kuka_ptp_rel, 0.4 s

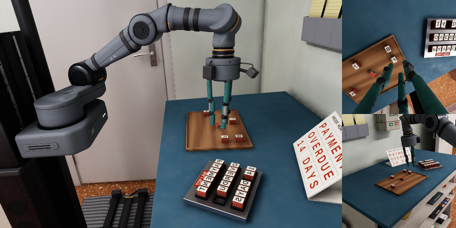R joints -68 84 54 44 -38 102 121, 569 -15 85, -6 -10 -99, 22 -97 8, 34. Torso joints 696. Base. Camera 458 -711 424, -6 92 -39, 100 2 -9

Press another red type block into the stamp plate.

PTP_REL {A1 -6.51, A2 0.19, A3 0.64, A4 0.60, A5 7.19, A6 -3.73, A7 -6.26}
